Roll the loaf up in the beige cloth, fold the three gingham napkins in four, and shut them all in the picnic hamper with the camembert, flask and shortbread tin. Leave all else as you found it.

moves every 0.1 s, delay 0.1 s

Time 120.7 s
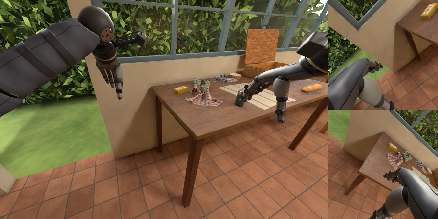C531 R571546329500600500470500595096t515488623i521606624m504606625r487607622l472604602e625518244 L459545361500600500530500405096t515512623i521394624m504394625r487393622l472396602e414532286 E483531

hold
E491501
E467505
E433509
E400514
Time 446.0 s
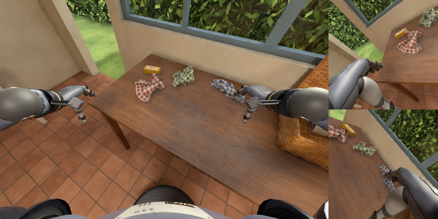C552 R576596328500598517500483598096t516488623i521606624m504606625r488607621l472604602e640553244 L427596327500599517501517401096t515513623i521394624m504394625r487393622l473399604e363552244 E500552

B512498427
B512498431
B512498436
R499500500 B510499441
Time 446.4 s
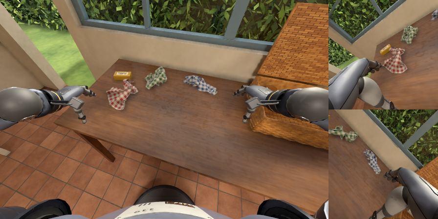C552 R577596328500598517500483598096t516488623i521606624m504606625r488607621l472604602e640553244 L427596327500599517501517401096t515513623i521394624m504394625r487393622l473399604e363552244 E500552

L499500500 B509499445
B508499449
B508499455
R500500500 B506499462
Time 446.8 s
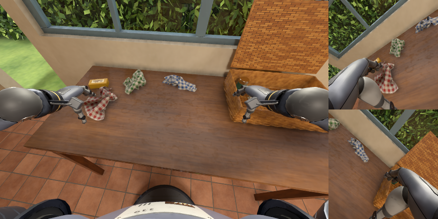C552 R576596328500598517500483598096t516488623i521606624m504606625r488607621l472604602e640554245 L426596327500599517501517401096t515513623i521394624m504394625r487393622l473399604e363552244 E500552

B505499468
L499500499 B504499474
R500500500500499500500 B503499481
R500500500 B502499488
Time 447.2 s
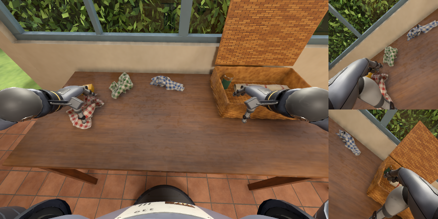C552 R576596328500598517500483598096t516488623i521606624m504606625r488607621l472604602e640554245 L426596327500599517501517401096t515513623i521394624m504394625r487393622l473399604e363552244 E500552

R499500500 L499500499
hold
hold
hold
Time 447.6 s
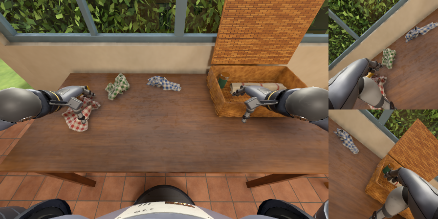C552 R576596328500598517499483598096t516488623i521606624m504606625r488607621l472604602e640554245 L426596327500599517501517401096t515513623i521394624m504394625r487393622l473399604e363552243 E500552

hold
hold
B500500500
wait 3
R499501499t499509501i500490501m500495500r500494500l500497502 L498502500t500495501i500505501m500505500r500506500l499505503
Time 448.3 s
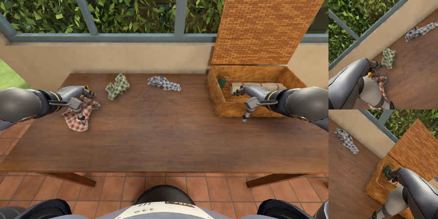C552 R576596328500598517499483598096t516488623i521606624m504606625r488607621l472604602e640554245 L426596327500599517501517401096t515513623i521394624m504394625r487393622l473399604e363552243 E500552

R497502498500498500500t499516501i500483501m500488500r500487500l500491505 L494505501499499500500t500488501i500512501m500512500r500513500l500511505
R494504495500496500500t500515501i500485501m500488500r500487500 L486511502498498500500t500485501i500513501m500512500l500511504
R490506492500494500500t500512500i500489500m500488500r500487500l501491504 L478517503497497500500t499487500i500512500m500512500r500511500l500505502
R488507491500492500500t500505500m500488500r500494500l501490503 L473522503496496500500t499493500i500510500m500511500r500511500l500504501
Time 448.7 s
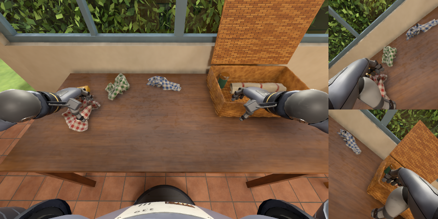C552 R574597327499598517495483598073t515503624i521589625m504595625r488594621l472596607e640554244 L422599328500599515502515401078t516499624i521407626m504406625r487405622l473411609e363552242 E500552

R490506494500493500500t500504500m500495500r500494500l500494502 L472523503496496499500t500493500i500503500m500502500r500507500l500501500
Rm500496500r500496500l500496501 L482515502t500496500i500502500m500502500r500501500l500502500
Rt500505500i500497500m500501500 L494505501499499500500t500495500i500502500m500502500r500502500
Rt500501500i501500500m500498500 Lt501488500i500508500m500505500
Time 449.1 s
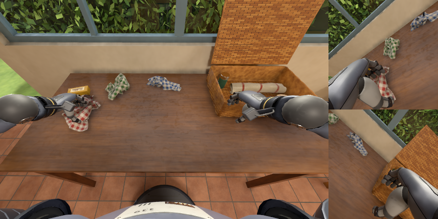C552 R571599325498598517488483598062t515509624i521584625m504586625r488586621l472588609e640554244 L413607329500599511507511401064t515491624i521414626m504412625r487413622l473413609e363552237 E500552

Rl500499500 L500499500t500497500i500501500m500501500
R500500500i500501500 Lt500503500i500499500m500501500
hold
Re500496500 L500501500e500496501
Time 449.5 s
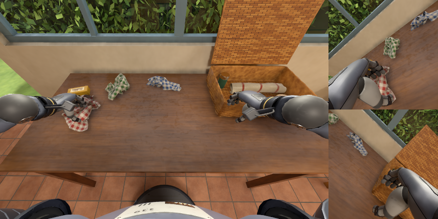C552 R571599325498598517488483598060t515510624i521584625m504585625r488585621l473587609e640554244 L413607329500599510507510401058t515488624i521416626m504415625r487415622l473413609e363552237 E500552

R500501500e500493500 Le500493502
Re500491501 Le500490502
Re500490501 Le500488502
Re500487501 Le500485503
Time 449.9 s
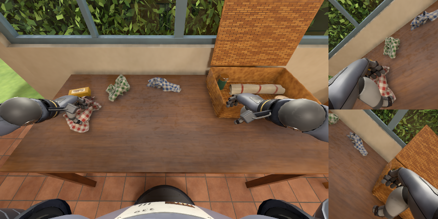C552 R571603325498598517488483598060t515509624i521584625m504585625r488585621l473587609e640555244 L413610329500599510507510401060t515490624i521416626m504415625r487415622l473413609e363553238 E500552

Re500486502 Le500484504
Re500486502 Le500483505
Re500486502 Le500482506
Re499485503 Le500481506
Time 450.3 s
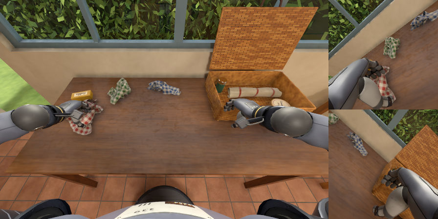C552 R571610325498598517488483598060t515509624i521584625m504585625r488585621l473587609e640557245 L413618329500599510507510401060t515490624i521416626m504415625r487415622l473413609e363554239 E500552

Re499485503 Le501481507
Re499485504 Le501481508
Re499485504 Le501481508
Re499486504 Le501482509
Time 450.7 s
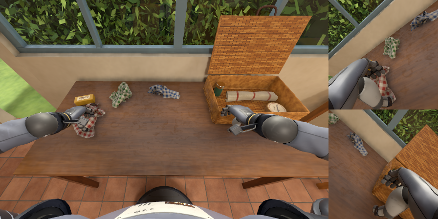C552 R571619325498598517488483598060t515509624i521584625m504585625r488585621l473587609e640558246 L413626329500599510507510401060t515490624i521416626m504415625r487415622l473413609e363554242 E500552

Re499488504 Le501484508
R500500499e499489503 Le501486507
Re499490502 L500499500e501488507
Le501491505
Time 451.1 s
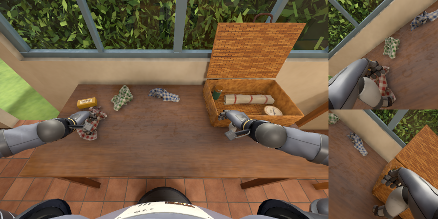C552 R571628325498598517488483598060t515509624i521584625m504585625r488585621l473587609e639562248 L413636328500599510507510401060t515490624i521416626m504415625r487415622l473413609e363557246 E500552

R500499500e499494502 Le501493504
Re500495501
hold
hold
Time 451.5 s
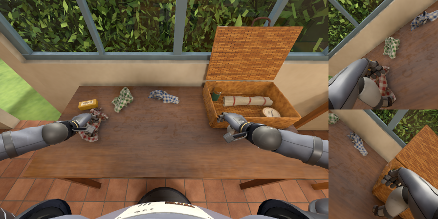C552 R571632325498598517488483598060t515509624i521584625m504585625r488585621l473587609e639563249 L413639329500599510507510401060t515490624i521416626m504415625r487415622l473413609e364557248 E500552

hold
hold
L500500500500501500500t500498500i500501500r500503500l500503500
R499500499 L499501500500503500500t500490500i500504500m500503500
R498501498500499500500 L496505500499508501500t500496500i500501500m500501500
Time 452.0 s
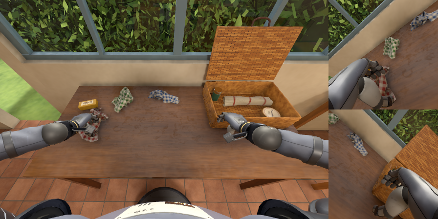C552 R571632325498598517488483598060t515509624i521584625m504585625r488585621l473587609e639563249 L413639329500599510506510401059t515489624i521416626m504415625r487417622l473415609e364557248 E500552

R496502497500498500500 L494508500499513501500t501489499i500506499m500504499
R496502497500497500500 L493510501499516501500t500503500i500501500m500502500
R496502497500497500500 L492511501498517501500
R496502497500497500500 L492511501498517500500i500498500
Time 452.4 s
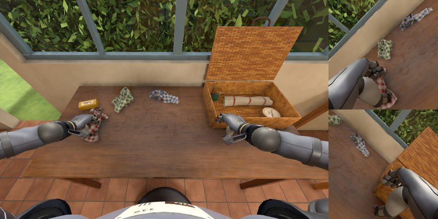C552 R569632324497598517485483597060t515509624i521584625m504585625r488585621l473587609e639563249 L410643329500600508486508401049t515483624i521420625m504419625r487418622l473416609e363557246 E500552

R495502497500497500500 L492511501499517500500t500503500i500499500
R496502497500497500500 L492510501499517501500
R496502497 L493510501499517501500
R497502497500498500500 L493509501499516501500
